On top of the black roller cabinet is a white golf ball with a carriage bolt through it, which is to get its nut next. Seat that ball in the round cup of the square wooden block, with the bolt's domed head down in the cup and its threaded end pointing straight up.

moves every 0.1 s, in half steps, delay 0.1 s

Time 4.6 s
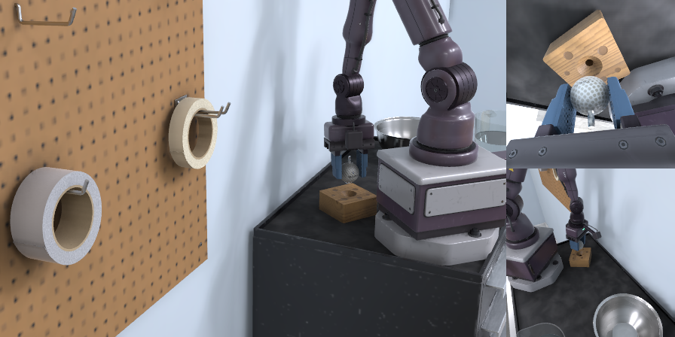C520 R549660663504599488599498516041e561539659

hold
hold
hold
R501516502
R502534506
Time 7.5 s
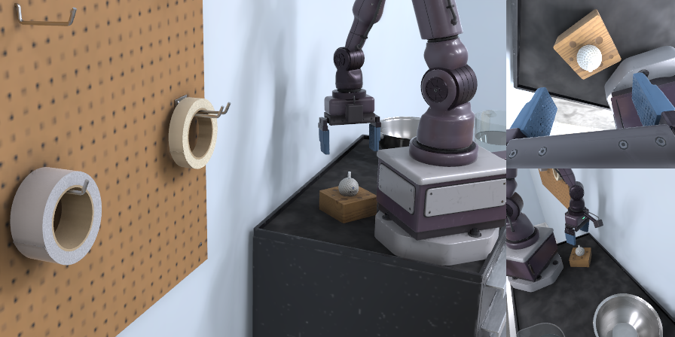C520 R549647665504599488599498516094e572531649

hold
hold
hold
hold
hold
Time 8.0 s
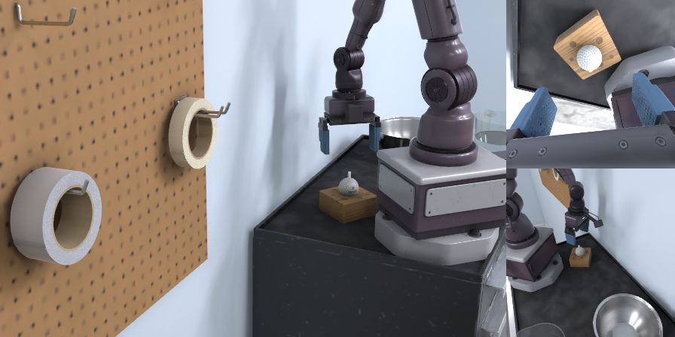C520 R549647665504599488599498516094e572531649

done
